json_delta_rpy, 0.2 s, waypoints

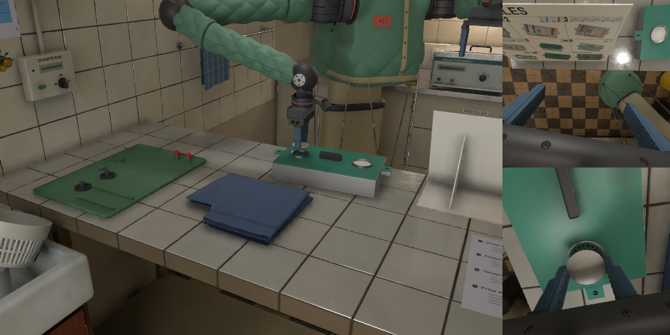R 437 -431 102, 0 0 -100, 81 -59 0, 50. L 657 4 397, 0 0 -100, -81 -59 0, 110. Base. Camera 1708 -849 589, -90 18 -40, 20 98 0

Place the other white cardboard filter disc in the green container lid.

{"right": {"position": {"x": -0.3, "y": -0.4, "z": -3.5}, "grip": 0.37}, "left": {"position": {"x": -0.4, "y": -0.1, "z": 0.2}}}
